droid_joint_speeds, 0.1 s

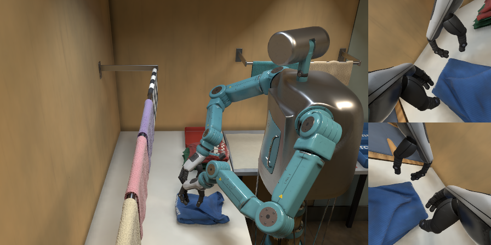R joints 67 29 -99 107 24 -60 70, 431 -38 105, 0 0 -100, 90 45 0, 33, tips 15 23 124, 21 71 125, 4 71 125. L joints 34 34 -60 112 20 -68 41, 429 94 105, 0 0 -100, -91 41 0, 33, tips 15 -23 124, 21 -71 126, 4 -71 126. Torso joints 389. Base. Camera 453 1142 986, 1 -89 -45, -100 -1 0

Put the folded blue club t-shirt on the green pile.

[0.06, -0.12, -0.04, -0.39, 0.13, 0.26, -0.12, 0.66, 0.000, 0.000, 0.000, 0.000, 0.000, 0.000, 0.000, 0.000, 0.000, 0.12, -0.14, 0.01, -0.40, 0.10, 0.19, -0.15, 0.66, 0.000, 0.000, 0.000, 0.000, 0.000, 0.000, 0.000, 0.000, 0.000, 0.003, 0.000, 0.000, 0.00]
